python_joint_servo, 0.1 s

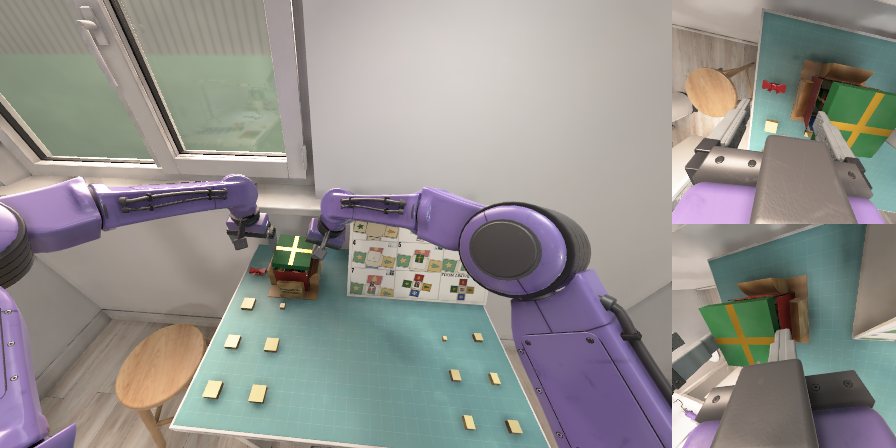R joints 125 -11 36 67 1 -50 45, 586 100 138, 15 36 -92, 6 -93 -35, 0. L joints 133 37 37 91 -44 -75 58, 585 273 156, 17 8 -98, 2 -100 -8, 92. Torso joints 669. Base. Camera 136 7 626, 77 6 -64, 7 -100 0
right.servo_j([2.178, -0.191, 0.624, 1.161, 0.015, -0.880, 0.791])
right.gripper.move(0.000)
left.servo_j([2.313, 0.639, 0.652, 1.584, -0.763, -1.317, 1.004])
left.gripper.move(0.092)
torso.move(0.669)
base.move(0.000, 0.000, 0.000)

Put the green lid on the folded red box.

right.servo_j([2.174, -0.190, 0.630, 1.157, 0.016, -0.874, 0.785])
left.servo_j([2.310, 0.639, 0.657, 1.584, -0.757, -1.312, 1.001])
left.gripper.move(0.094)
